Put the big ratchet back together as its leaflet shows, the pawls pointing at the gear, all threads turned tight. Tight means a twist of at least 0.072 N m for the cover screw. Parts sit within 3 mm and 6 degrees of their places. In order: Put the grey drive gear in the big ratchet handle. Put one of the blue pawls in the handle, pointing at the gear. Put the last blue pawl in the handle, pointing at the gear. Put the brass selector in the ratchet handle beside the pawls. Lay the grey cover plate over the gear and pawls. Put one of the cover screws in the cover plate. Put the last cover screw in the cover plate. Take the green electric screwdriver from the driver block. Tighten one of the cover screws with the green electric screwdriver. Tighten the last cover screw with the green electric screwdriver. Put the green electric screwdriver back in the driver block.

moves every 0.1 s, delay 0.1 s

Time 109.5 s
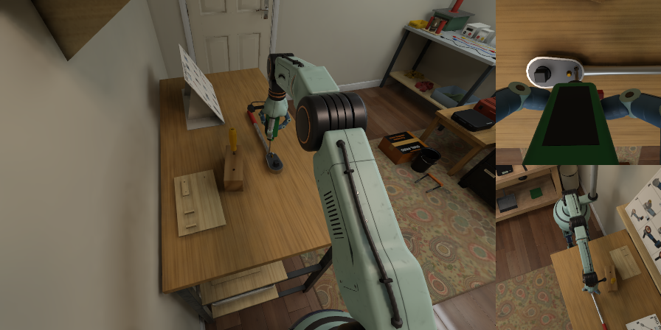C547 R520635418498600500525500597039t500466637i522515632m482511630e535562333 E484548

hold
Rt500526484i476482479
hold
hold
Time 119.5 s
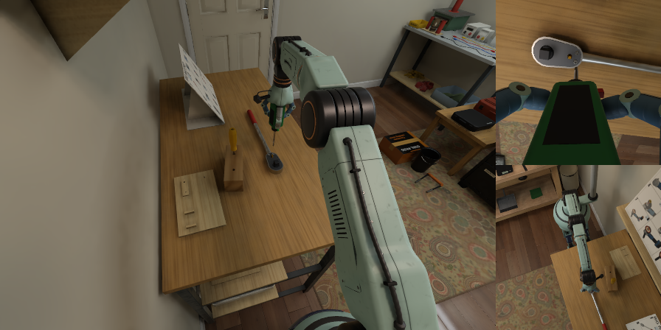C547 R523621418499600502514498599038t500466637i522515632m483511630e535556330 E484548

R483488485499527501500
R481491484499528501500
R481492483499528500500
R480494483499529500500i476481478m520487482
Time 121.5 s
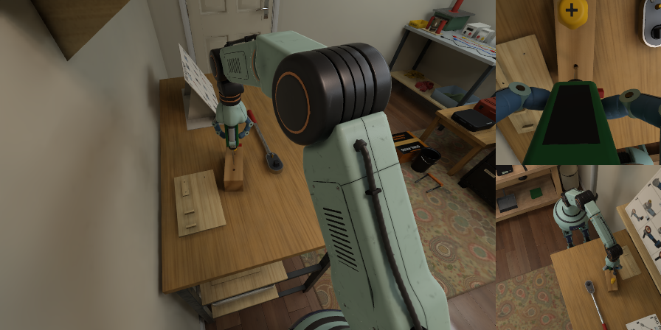C547 R485620385500600501588501452038t500466637i522515632m483511630e521534309 E484548

R499502499500501500500
hold
hold
hold
hold
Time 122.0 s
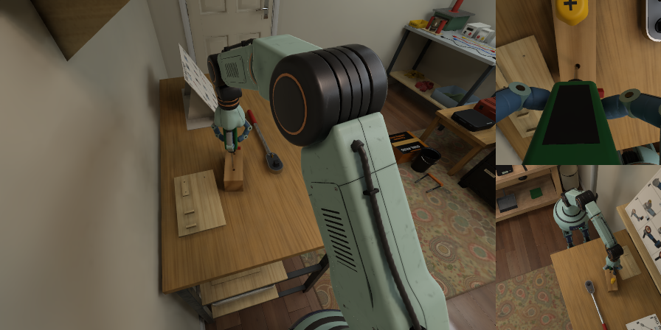C547 R484622384500600501586500449038t500466637i522515632m483511630e520534309 E484548

R501503499500499500500
R501507499
R501508499500499500500
R500509499
R500512499
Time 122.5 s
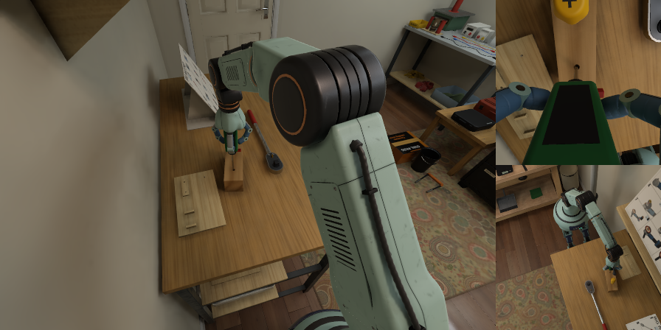C547 R484625384500600501587500450038t500466637i522515632m483511630e520535310 E484548

R500517500
R500522500
R501526500
R500522500
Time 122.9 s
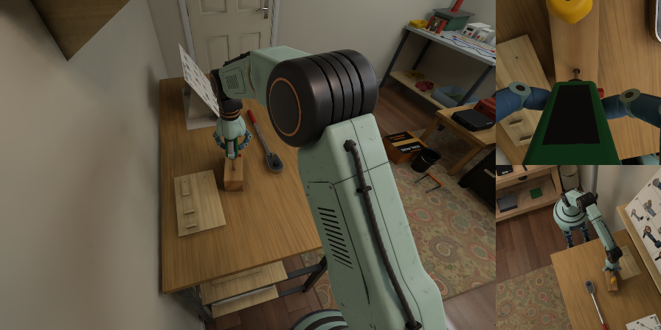C547 R484632384500600501587500450038t500466637i522515632m483511630e519537312 E484548

R500517500
R500508499i477479477
hold
hold
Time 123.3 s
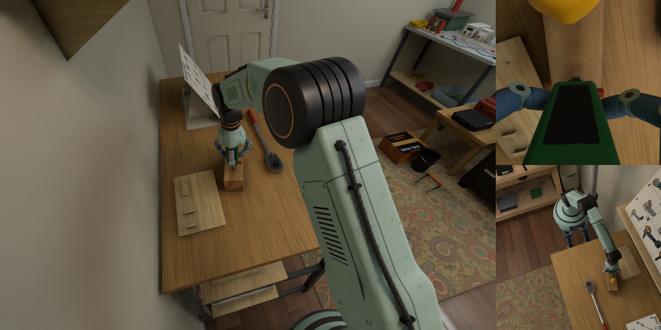C547 R484640384500600501587500450038t500466637i522515632m483511630e518539313 E484548

hold
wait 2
R500500500t500514494i486489490m511493492
Rt500501500i499500500m501500500
Rt500497503i502501500m498501500
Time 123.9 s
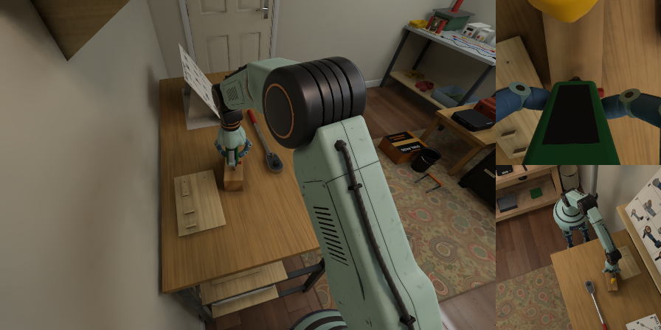C547 R484640384500600501587500450038t500465637i522515633m483511631e518539314 E484548

Rt500495505i504502500m496502500
Rt500491509i512506509m487507507
Rt500489508i512506512m482510515
Rt500496504i511505511m485508513
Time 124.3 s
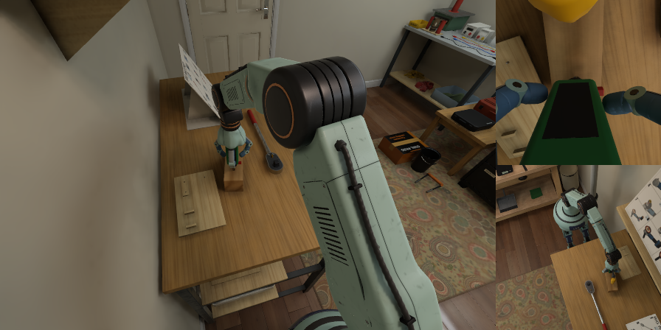C547 R484640384500600501587500450061t500456646i532520640m472517638e518539314 E484548

Rt500499501i505501505m491504507
Rt500503499
Rt500502498
hold
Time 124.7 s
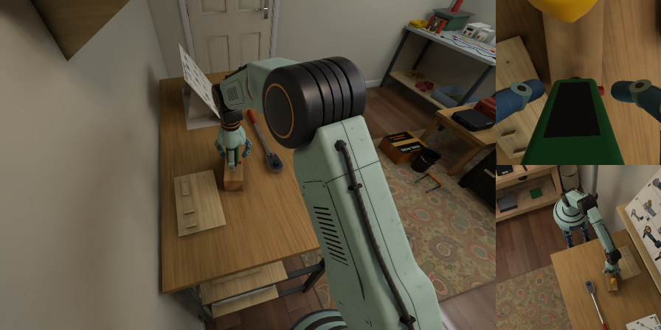C547 R484640384500600501587500450070t500456646i537522645m463521645e518539314 E484548

hold
R500493500
R500483500
R500470500
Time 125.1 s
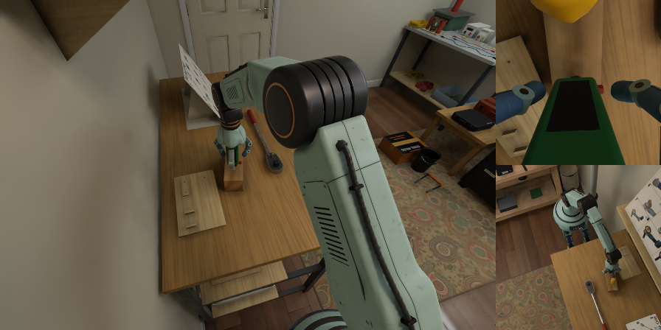C547 R484636384500600501587500450069t500457645i537522645m463521645e519538312 E484548

R500462500
R500456500
R500452501499500500500
R500455499501498501500
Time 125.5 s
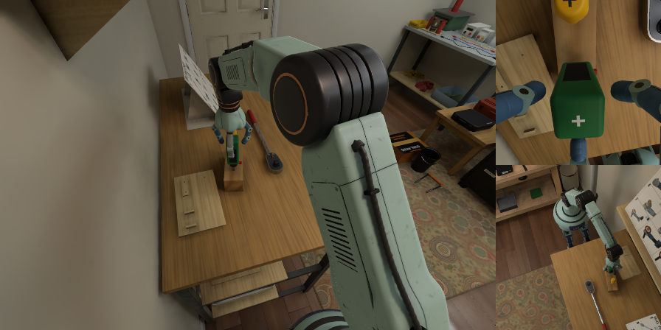C547 R484618384500600501587500450069t500457645i537522645m463521645e521533308 E484548

R501462497504496502500
R503468494508493503500
R504475492511490504500
R505480489513489504500
